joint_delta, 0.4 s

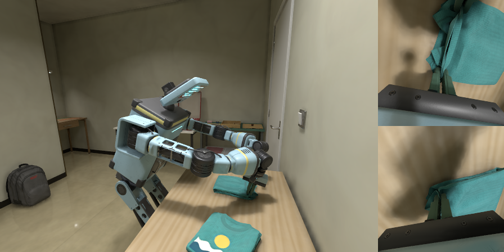R joints 103 9 -79 51 -93 93 -47, 591 -72 813, -24 12 -96, -97 3 24, 4. L joints 102 8 -78 48 86 -91 -52, 602 67 808, -21 -15 -97, -98 3 21, 7. Torso joints 390. Base. Camera 559 -966 1346, -30 93 -20, 95 31 -2

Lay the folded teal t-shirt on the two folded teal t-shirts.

R502493500485500500492516 L500500500501500500500499
